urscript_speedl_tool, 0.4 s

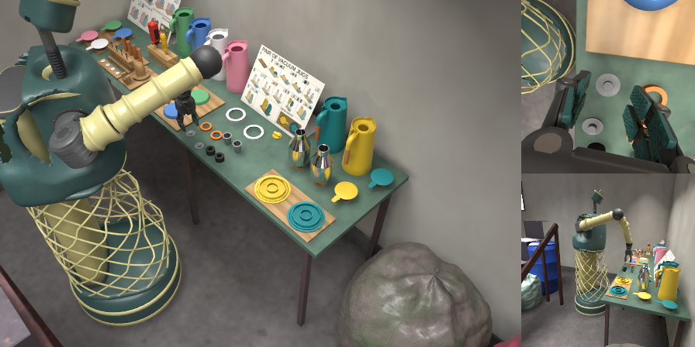R -362 1597 1735, 0 100 1, 84 -1 54, 56. Base. Camera 1665, -1 75 66, 100 1 0

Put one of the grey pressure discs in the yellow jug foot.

speedl(in_tool([-0.006, 0.002, 0.094, 0.00, 0.00, 0.00]), a=5)
rq_move(127)
set_base([0.000, 0.000, 0.000])
